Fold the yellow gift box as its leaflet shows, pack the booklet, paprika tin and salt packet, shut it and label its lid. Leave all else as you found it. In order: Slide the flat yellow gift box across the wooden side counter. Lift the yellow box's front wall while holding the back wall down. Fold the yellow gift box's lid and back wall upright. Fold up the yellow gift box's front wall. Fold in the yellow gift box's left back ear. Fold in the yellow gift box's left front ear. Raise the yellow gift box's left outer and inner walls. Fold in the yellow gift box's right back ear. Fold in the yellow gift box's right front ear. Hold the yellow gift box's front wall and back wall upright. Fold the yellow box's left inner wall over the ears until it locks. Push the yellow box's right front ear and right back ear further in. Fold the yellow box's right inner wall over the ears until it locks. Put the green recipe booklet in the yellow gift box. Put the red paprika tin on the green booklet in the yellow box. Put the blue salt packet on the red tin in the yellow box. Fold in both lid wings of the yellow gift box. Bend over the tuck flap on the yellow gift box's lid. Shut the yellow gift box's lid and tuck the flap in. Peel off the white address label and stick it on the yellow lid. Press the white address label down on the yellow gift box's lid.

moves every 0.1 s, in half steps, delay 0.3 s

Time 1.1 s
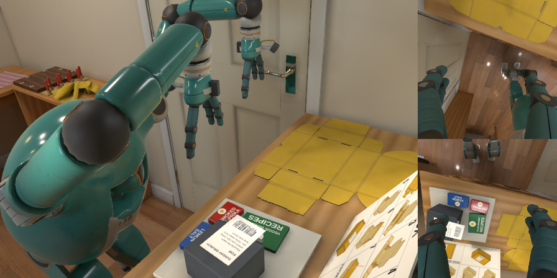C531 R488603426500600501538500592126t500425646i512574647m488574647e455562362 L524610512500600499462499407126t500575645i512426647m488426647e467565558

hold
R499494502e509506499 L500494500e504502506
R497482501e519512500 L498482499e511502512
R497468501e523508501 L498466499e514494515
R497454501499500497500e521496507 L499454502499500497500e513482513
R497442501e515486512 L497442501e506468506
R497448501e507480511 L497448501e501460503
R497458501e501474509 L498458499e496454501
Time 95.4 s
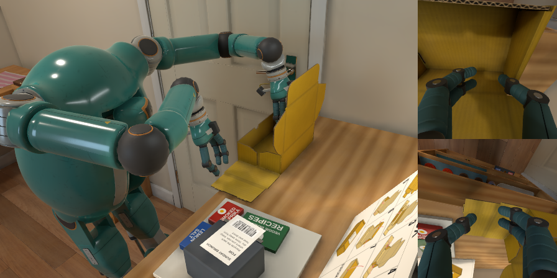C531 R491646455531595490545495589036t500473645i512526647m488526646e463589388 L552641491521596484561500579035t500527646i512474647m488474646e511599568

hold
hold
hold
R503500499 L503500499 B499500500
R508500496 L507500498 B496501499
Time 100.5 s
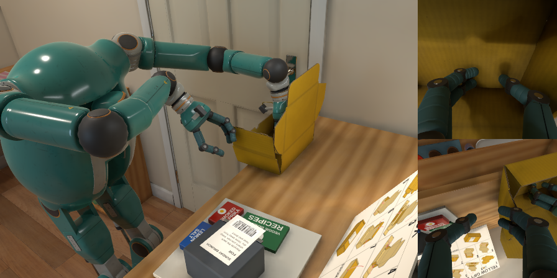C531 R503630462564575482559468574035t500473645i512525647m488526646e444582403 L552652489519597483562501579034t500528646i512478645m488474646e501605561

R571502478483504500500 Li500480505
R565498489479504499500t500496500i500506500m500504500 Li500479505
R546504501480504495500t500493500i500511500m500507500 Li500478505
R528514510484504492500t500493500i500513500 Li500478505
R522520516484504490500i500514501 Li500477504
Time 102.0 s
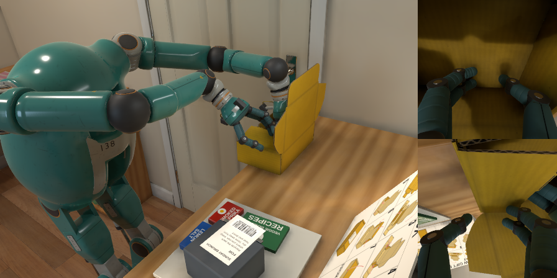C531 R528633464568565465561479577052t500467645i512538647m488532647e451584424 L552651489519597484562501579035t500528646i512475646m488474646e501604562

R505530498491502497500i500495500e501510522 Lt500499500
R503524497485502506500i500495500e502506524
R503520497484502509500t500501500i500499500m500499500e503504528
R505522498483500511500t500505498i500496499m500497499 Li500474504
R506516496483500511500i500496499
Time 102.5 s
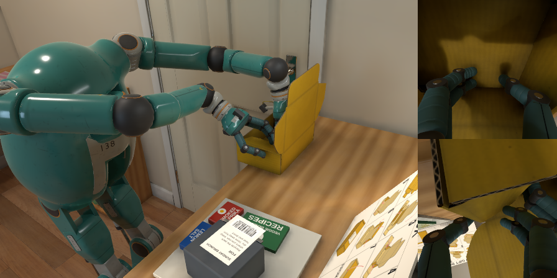C531 R529641465571557459561480577041t500471646i512532647m488527647e451588429 L552651489519597484562501579035t500527646i512475646m488474646e501604562

R503514492483500513500t500504499
R504514493485500514500t500504500i500495500m500497500 Lt500501500i500473504
R506512494485500512500t500504500i500494500m500496500
R503508492491502508500t500505499i500494499m500496499
R499504491t500506498i500493499m500495499
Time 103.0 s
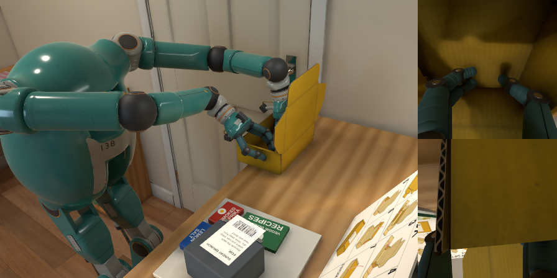C531 R529645464565557450562498578034t500476644i512530646m488525646e452590436 L552652489519597484562501579035t500527646i512474646m488474646e501604562

R499504489499500502500t500507498i500492499m500495499
R498502489i500490499m500495500
R499502491t500505499i500489498m500495499
Rt500506499m500495499 Lt500501500i500474504
R503504499503500497500t500507499i500489498m500494499
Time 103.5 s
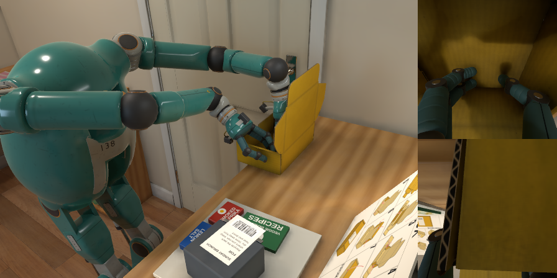C531 R529646463562558447562505578023t500483643i512527646m488518645e452590436 L552652489519597484562501579035t500527646i512474646m488474646e501604562

R504506501506500494500t500507498i500489497m500494498
R502504501514500490500t500508497i500489497m500493498
R503502499520500486500t500510497i500489498m500492498
R501502498522500484500t500511496m500491498
R501502498525498483500t500512496i500490498m500490497
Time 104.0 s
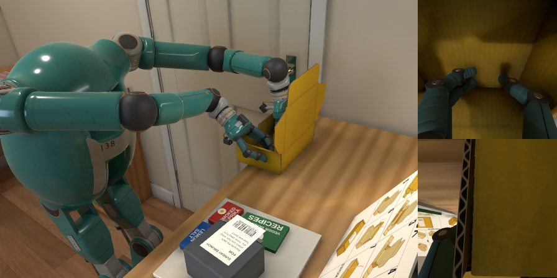C531 R528646462564557448563500578014t500486643i512521646m488514645e451590433 L552652489519597484562501579035t500527646i512475646m488474646e501604562

R503502499525498483500t500513495i500489497m500488496
R503502499522500484500t500514494m500486495e495504471
R502502501514500490500t500515493i500490496m500484494
Rt500516492i500490496m500483493
R504504501
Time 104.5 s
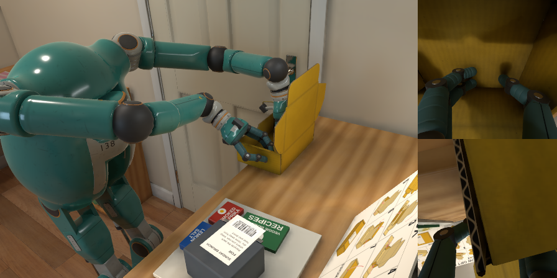C531 R528646462573556460560474575012t500487643i512517646m488515646e450592423 L552652489519597484562501579035t500527646i512475646m488474646e501604562

Rt500518491i500489496m500482492
hold
Rt500519491i500488496m500480492
R504504501499500502500t500515493i500491497m500485494
R504502506495500509500t500505498i500497499m500495498
R505502510490498518500t500499500i500501500m500501500
R506504513486498523500t500498500i500502500m500502500 Li500474504
R506506513485498525500t500498499i500504500m500504500
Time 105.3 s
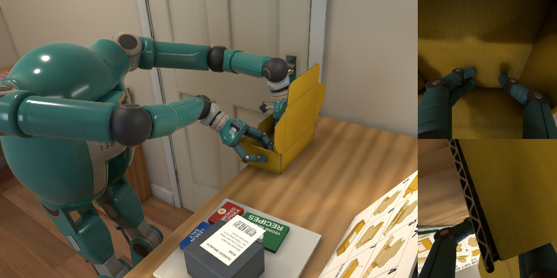C531 R528645462574555462560471575011t500488643i512517646m488515646e450591423 L552652489519597484562501579035t500527646i512475646m488474646e501604562

R505510510483498524500t500498499i500504500m500505500
R504514508483498524500
R504516506484500522500
R505514504485500520500t500497501i500501500m500497500
R503510499489500513500t500506499i500494499m500494499
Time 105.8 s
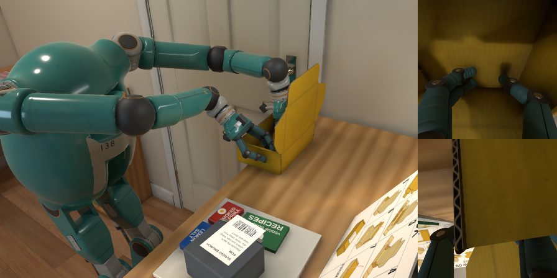C531 R528647464563564455562494578023t500480644i512523646m488519646e451590433 L552652489519597484562501579036t500527646i512475646m488474646e501604561

R500506494t500516495i500486496m500487496
R499504491t500524490i500480493m500484493
R498502493503500499500t500520491 Li500475504
R500502494508500494500t500520491i500480493m500486495
R503502492517500489500 Lt500500499
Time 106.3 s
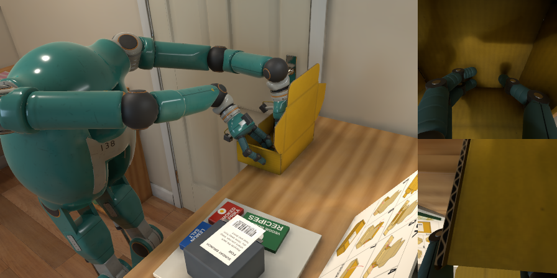C531 R528649464555566449562509578019t500482644i512522646m488514645e452590438 L552652489519597484562501579036t500527646i512475646m488474646e501604561

R503502492522500484500
R503502492525500483500i500482494m500484494e495500452
R502502494525500483500e495500454 Lt500501500
R502502494523500483500t500517492i500487496m500483493
R503500497524500481500
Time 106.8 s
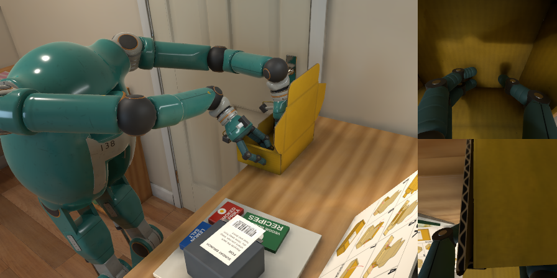C531 R527649463562567458562492578011t500487643i512516645m488513645e451591427 L552652489519597484562501579035t500526645i512475646m488474646e501604561

R503500499525500481500t500516493i500491496m500483493 Lt500502500
R503500499525500481500 Lt500502501
R503498499523500483500i500492496
R504498499514500490500m500480491
hold
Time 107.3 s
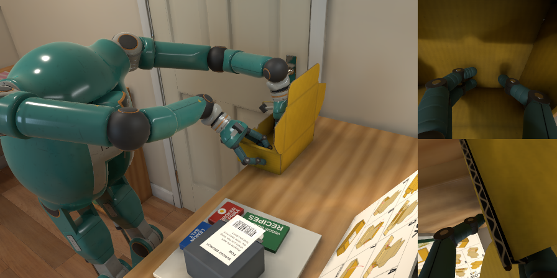C531 R527648462573562472558465573005t500489642i512508643m488513646e448594416 L552652489519597484562501579035t500527645i512475646m488474646e501604562

hold
R506500500485504506500t500511495i500496498m500485493
R508500501470506513500t500508497i500499499m500488494
R508500503463506515500t500505499i500501500m500490496
R508502501461504516500t500504499m500492496e515482568 Lt500499500
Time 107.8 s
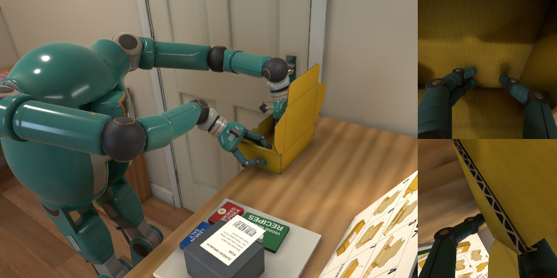C531 R527648462576560476556457571005t500489643i512508643m488514646e448595415 L552652489519597484562501579036t500528646i512475646m488474646e501604562

R508502501461502516500t500503499i500501500m500491496e512484570
R508504501463502515500t500503499m500493497
R506510500475502511500m500494498
R505516498t500504499i500500501m500496499
R503522497m500497500
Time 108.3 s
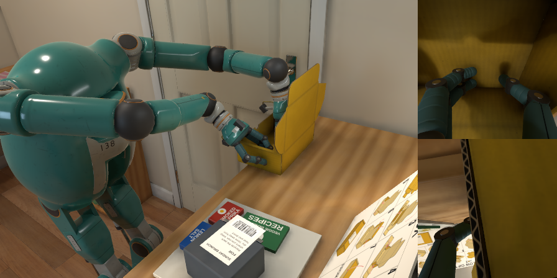C531 R528648463566559453562492578006t500487644i512510644m488511645e451591432 L552651489519597484562501579036t500527646i512475646m488474646e501604561

R503528497m500498500 L497530497504500501500
Rm500497499
Rt500505499m500497500
R503522497
hold
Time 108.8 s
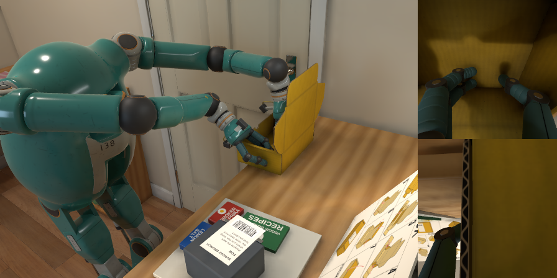C531 R528650463563558449563499578007t500487644i512511645m488510645e451592435 L552652489519597484561501579035t500527646i512475646m488474646e501604561

Rm500497499
hold
R503518497t500508497i500498499m500496498 L497522497
R504512495t500515493i500492497m500490495 L499486497
R504504495493498496500t500521489i500487495m500485493 L500442500i500475504
R502496494t500521489i500487495 L500408513500504500500i500495501
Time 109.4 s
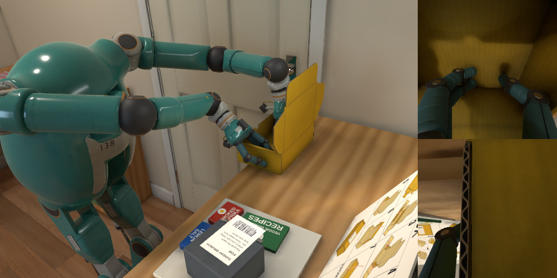C531 R528650463562560450563499578007t500487645i512511645m488510646e451592434 L552652489519597484561501579035t500527646i512475646m488474646e501604561

R502490494t500521489i500487494m500483492 L491404531499512504500i500516498
R499492497497500497500t500518491i500488495m500485494 L494420553502520505500i500521497
R499500496t500514494i500491497m500488496 L506436570504530506500i500517497
R501506477500500500500t500516492i500490495m500487494 L524452578506538506500i500509498
R504506457t500514494i500491497m500488495 L542464582507542504500
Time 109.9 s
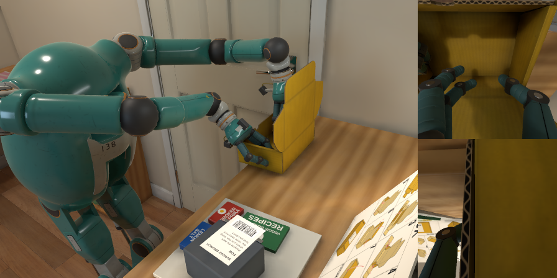C531 R528648462564558449562500578004t500489644i512510645m488510645e451591433 L551633494516597483566502575042t500527646i512461650m488474646e502594566

R504506444501500503500i500491496 L548470582508544503500
R504506446 L543472578508542503500
R504504446503500503500e493490458 L525484549506528502500
R506504447
R506502447501500503500
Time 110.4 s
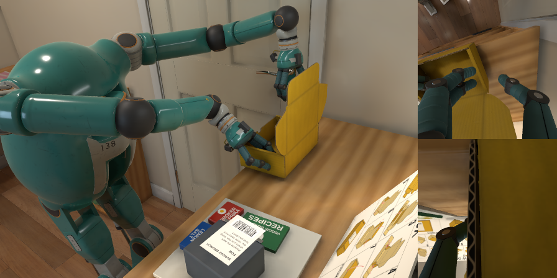C531 R529648452564558449562500578004t500489645i512510645m488510646e450590424 L560620516508599485589500545036t500527646i512474647m488474646e501586570

R502506450501500503500t500511495i500493497m500491496 L501506498
R502504469t500504499i500498499m500497499
Rt500499500i500501500m500501500
Rt500498500i500502500m500502500
Rt500497500i500503500m500503500
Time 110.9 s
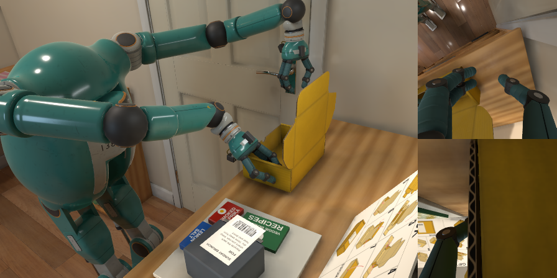C531 R530648438563560450562500578005t500488645i512510645m488510646e448588414 L562618520506599486593500538036t500527646i512474647m488474646e501585570

Rt500496500i500504500m500504500
Rt500487500i500513501m500513500
hold
hold
Rm500505500
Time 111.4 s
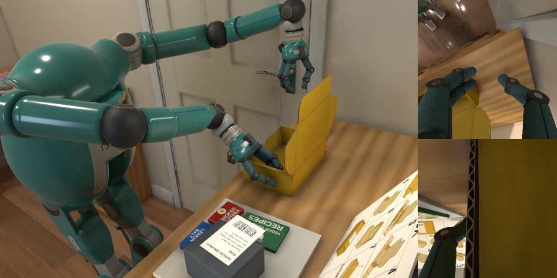C531 R530648438563560450562500579013t500484645i512514645m488514646e448588414 L562618520506599486593499538036t500527646i512474647m488474646e501585570

Ri500502500
hold
R498494499503500503500
R490458503520500522500
R480418508541500541500
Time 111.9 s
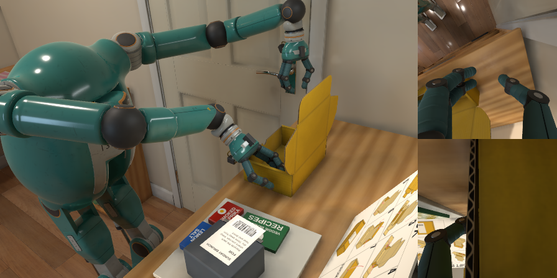C531 R530648438563560450562500578035t500473645i512525646m488526646e448588414 L562618520506599486593499538036t500527646i512474647m488474646e501585570

R477404507551498549500
R478418503547498548500
R487450502529498531500
R496484501513498513500
hold
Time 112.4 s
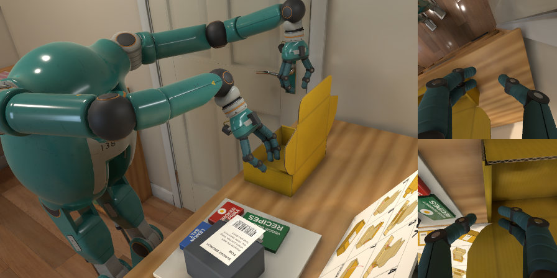C531 R525631440538590477562494578036t500473645i512526646m488526646e445577407 L562618520506599486593499538036t500527646i512474647m488474646e501585570

hold
R500500500
hold
R500500500 L500500500
hold
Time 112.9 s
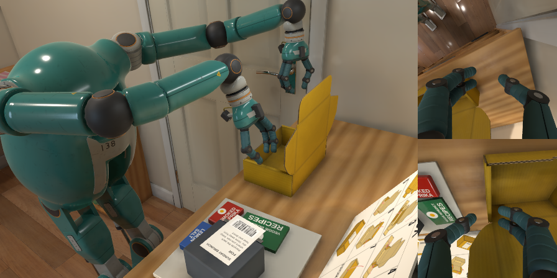C531 R524628440533593482562493578036t500473645i512526646m488526646e445576406 L562619520506599486593500538036t500527646i512474647m488474646e501585570

hold
R477496473514528503500t500491500i500509500m500509500e488494473
R457494447528558505500t500482500i500518500m500518500e476496447 L502500501
R450494436529568508500t500475500i500525500m500525500
R451496439528568510500t500474500i500528500m500528500
R462500438524570510500t500472500i500524500m500524500
R478502435520572509500i500521500m500521500
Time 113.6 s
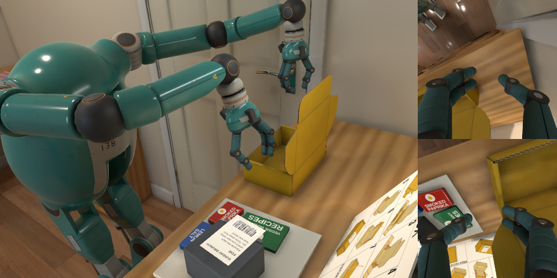C531 R516627431525596487585485551065t500458645i512540647m488540647e441576398 L562618520506599486593500538036t500527646i512474647m488474646e501585570

R494506430516572508500
R506510426514574507500t500495500
R515514425513574505500e500504500
R519518426511568506500t500498500i500501500e508502509
R523530438508548509500
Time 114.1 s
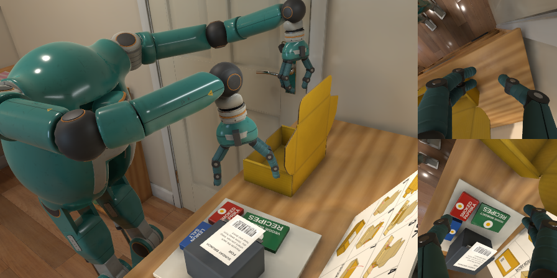C531 R511628413511599494598489483122t500430646i512569647m488569647e436579390 L562618520506599486593500538036t500527646i512474647m488474646e501585570

R529544453507528511500
R527542465506516508500
R513524481t500501500 L500500500
R504506495500502500500
hold
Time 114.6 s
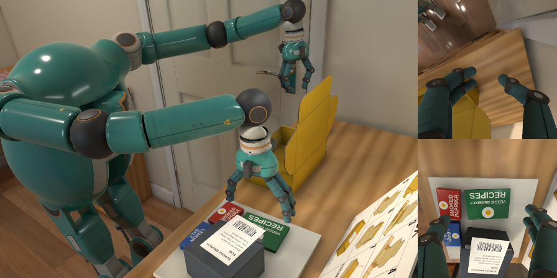C531 R517637398500600500583500444125t500428645i512570647m488570647e442582399 L562618520506599486593500538036t500527646i512474647m488474646e501585570

hold
R500502500
R494502498 L499500497 B501499502
R489500496 L496500492500502500500 B503499504
R482500496500502500500 L496500488500504500500 B506498507
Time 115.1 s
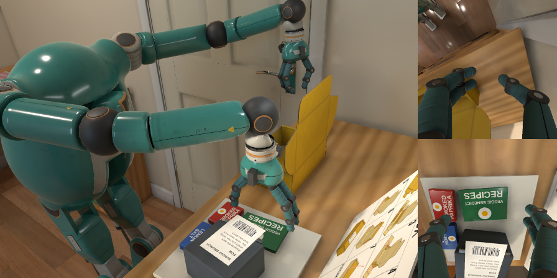C531 R517638397500600500582500443124t500429646i512570647m488570647e443583400 L562618520506599486593500538036t500527646i512474647m488474646e501585570

R477502494500506500500 L496502486500504500500 B508497510
R471504492500506500500 L493502485500504500500 B509496512
R465502490502506501500 L489500482500506500500 B510496514
R461500491502506501500 L488498479500508500500 B511496516
R459500490500506500500 L489500477500508500500 B512495518
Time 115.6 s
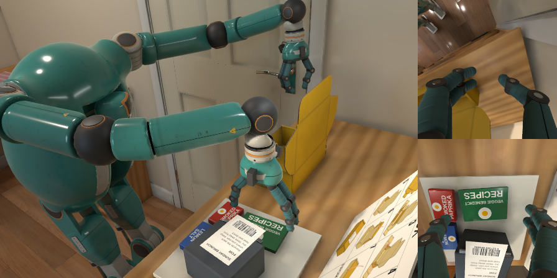C531 R517638397501600500582499443124t500429646i512570647m488570647e442583390 L562619519506599486593499538036t500527646i512474647m488474646e501585570

R457502489499508502500 L489502477500506500500 B514495519
R454500486501508503500 L488500475500508500500 B515495519
R453500488502508501500 L488500475500508500500 B515494519
R453502490502508501500e463496460 L487502476500508500500 B514494520
R451500488502508501500 L485500476500508500500 B514494520
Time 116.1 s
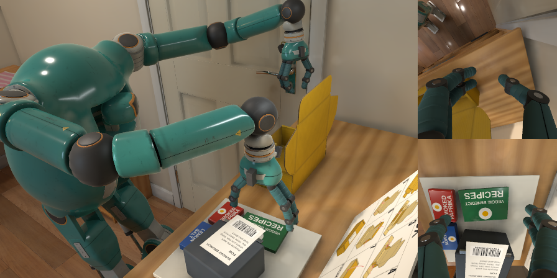C531 R517638397500600500582499443124t500429646i512570647m488570647e446584376 L562618519507599486593499538036t500527646i512474647m488474646e502586570

R453500488500508500500 L487500476499508502500 B514495519
R459502490499506502500 L489500477499508502500 B513495518
R463502491501506503500 L491500482500506500500 B512496517
R465498492502506501500 L491500484500506500500 B510496515
R469498491500506500500 L491500484 B509496512
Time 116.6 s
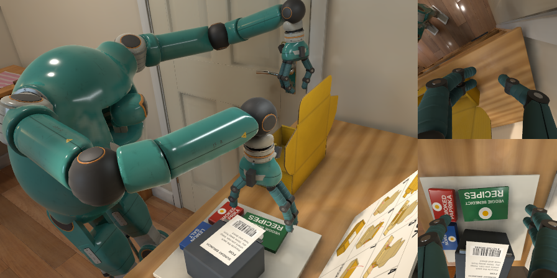C531 R517638397500600500583499444124t500429646i512570647m488570647e451584364 L562619519506599486593499537036t500527646i512474647m488474646e502587570

R475500493 L492500487500504500500 B508497510
R481500493500502500500 L495500490 B506498508
R488500498 L498500495500502500500 B504498506
hold
hold
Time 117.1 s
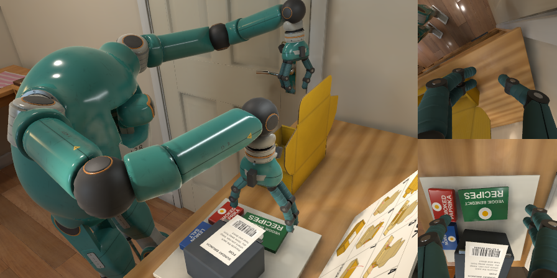C531 R517638397501600500583499444124t500429646i512570647m488570647e454584357 L562619520507599486593499538036t500527646i512474647m488474646e503587571

L498500499
hold
hold
hold
R504524495
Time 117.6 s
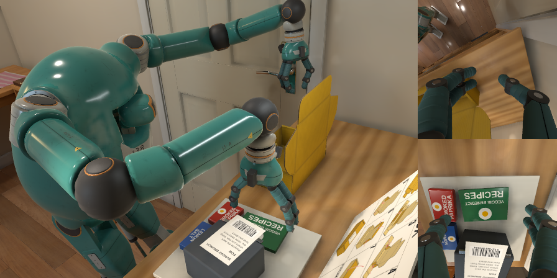C531 R517638397501600500583499444124t500429646i512570647m488570647e455584357 L562618520507599486593499538036t500527646i512474647m488474646e503587571

R507546492
R507550492
R503538497
R494524504
R487508508
R484500509
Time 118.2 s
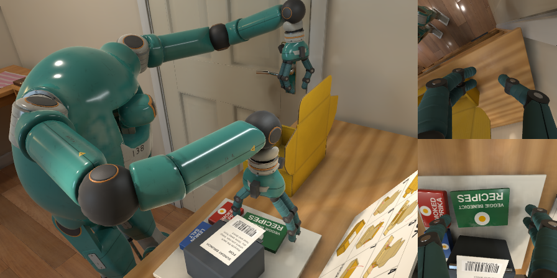C531 R518647396500600500583500444124t500429646i512570647m488570647e455589357 L562619520507599486592499538036t500527646i512474647m488474646e503587571

R484500509
R490500505
R497500501
R505504498
R510508497
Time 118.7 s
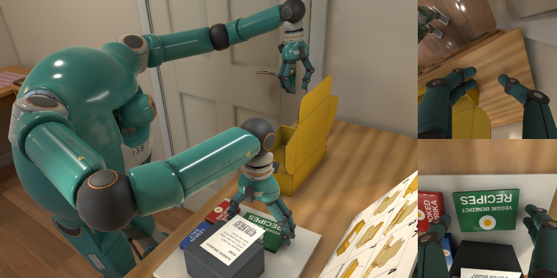C531 R515649398501600500583499444124t500429646i512570647m488570647e454589356 L562618520507599486592499538036t500527646i512474647m488474646e503587571

R509514499
R506514500
hold
R500502500
Rt500504500i500496500m500496500
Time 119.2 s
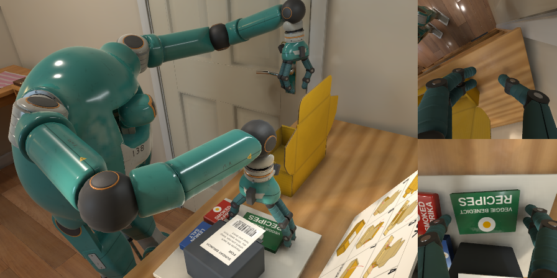C531 R516651398500600500583500444124t500429646i512570647m488570647e455591357 L562619520507599486592499538036t500527646i512474647m488474646e503587571

Rt500512500i500488500m500488500
hold
Rt500510500i500490500m500491500
Rt500500501i500501500m500500501
Rt500506503i500496502m500495502
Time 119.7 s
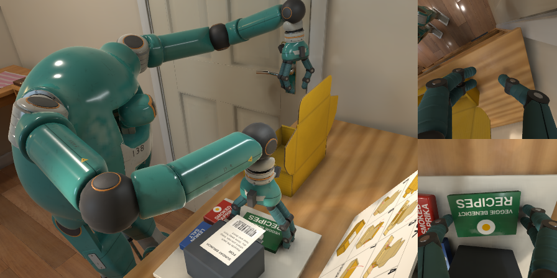C531 R516651398500600500583500444107t500437645i512561647m488561647e454591357 L562618520507599486593499538036t500527646i512474647m488474646e503587571

Rt500514503i500491502m500490502
Ri500490502
Rt500516501i500488501m500487501
Ri500487501m500487501
R499500502
Rt500516501i500488501
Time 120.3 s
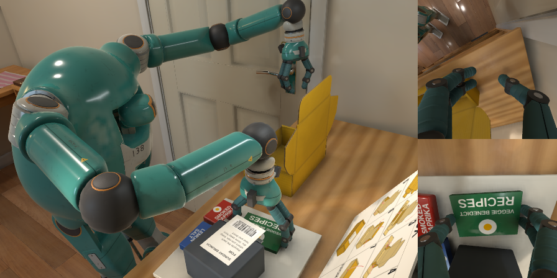C531 R516651398500600500583500444105t500438646i512560647m488560647e454591357 L562619520507599486592499538036t500527646i512474647m488474646e503587571

R497500501
hold
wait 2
R501476504
R501446511
R496414518500498500500
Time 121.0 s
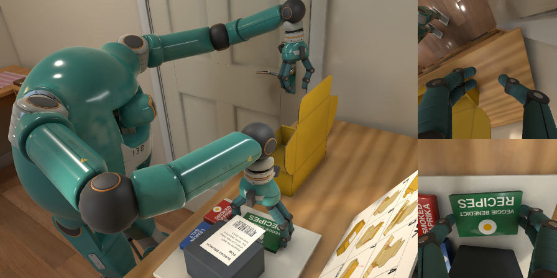C531 R516651398501600500583499444105t500438646i512560647m488560647e454591357 L562618520507599486593499538036t500527646i512474647m488474646e503587571

R486402527499492502500e507448504
R472416543499472502500
R463446559499450502500
R461470569502438501500
R471486572502434501500
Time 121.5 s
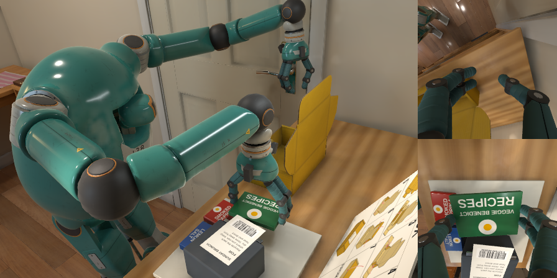C531 R514632403501600500586499449105t500438646i512560647m488560647e456580358 L562619520507599486593499538036t500527646i512474647m488474646e503588571

R497498577499432502500
R523502582499432502500
R540506586500432500500
R550508587500434500500
R561508587500438500500e551496592
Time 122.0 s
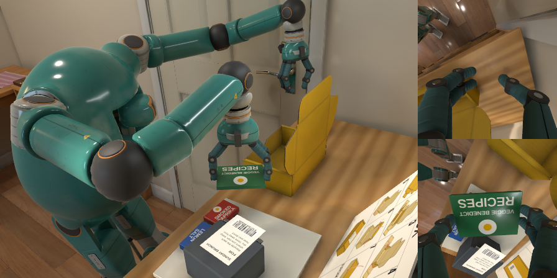C531 R509627423500600500600500507105t500438646i512560647m488560647e465580368 L562618520507599486592499538036t500527646i512474647m488474646e503588571

R569506587501446498500
R578506586501454498500
R581512583501460498500
R580518576501466498500
R571530565499472497500
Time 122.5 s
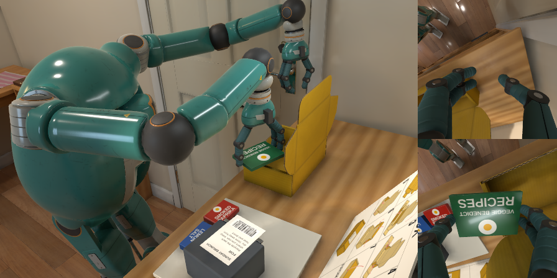C531 R525629447499600500580501560105t500438646i512560647m488560647e479580394 L562618520507599486592499538036t500527646i512474647m488474646e503587571

R546554539499482496500
R523574512
R510576497
R503564497
R501546498
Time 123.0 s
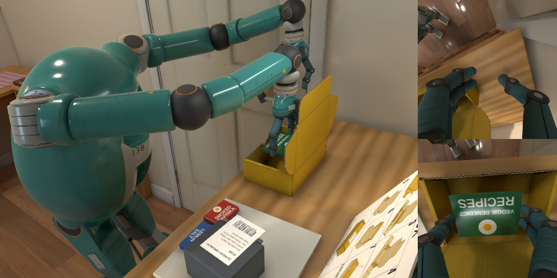C531 R542639463499600500562501579105t500438646i512560647m488560647e483585419 L562619520507599486592499538036t500527646i512474647m488474646e503587571

R500532500t500513501i500490501m500490501
R500518500500500500500t500505501i500496501m500496501
Rt500499500i500501500m500501500
Rt500498500i500502500m500502500
Rt500497500i500503500m500503500
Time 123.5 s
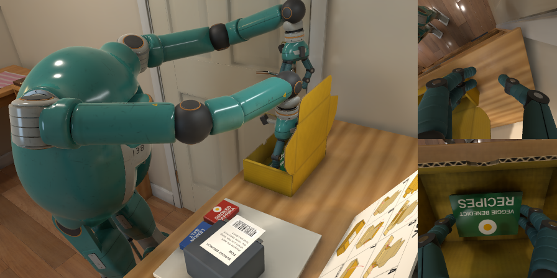C531 R543653462500600500562500578105t500438646i512560647m488560647e483592419 L562618520507599486592499538036t500527646i512474647m488474646e503587571

Rt500496500i500504500m500504500
Rt500494500i500506500m500506500
hold
Ri500503500
Rm500501500
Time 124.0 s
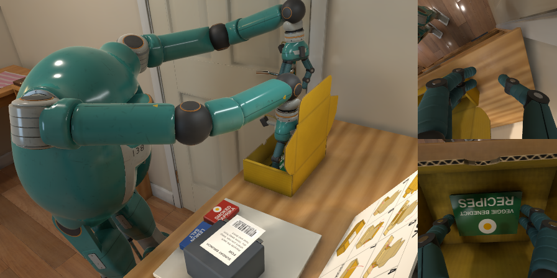C531 R543653462500600500562500578114t500433646i512564647m488564647e483592419 L562618520507599486592499538036t500527646i512474647m488474646e503587571

Ri500501500
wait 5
R500452500t500508500i500493500m500494500e504466495
R497402497500504500500t500513500i500489500m500489500
R483392481500518500500i500489500m500489500
R464412464499536502500t500508499i500490499m500490499
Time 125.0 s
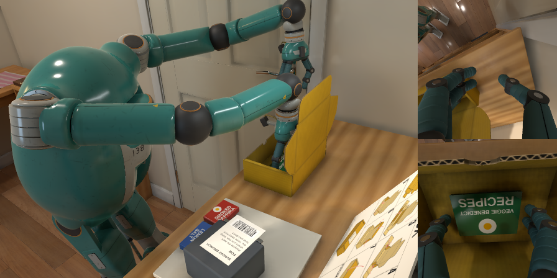C531 R543652462500600500562500578122t500429646i512569647m488568647e483589418 L562619520507599486593499538036t500527646i512474647m488474646e503588571

R448448448499554502500t500505500i500489500m500490500
R439480439499564502500t500504500i500489500m500489500
R432498432499570504500t500505500i500488500m500488500e477502401
R432500432499572504500t500507500i500490500m500490500
R430504432497570501500t500508500i500495500m500496500
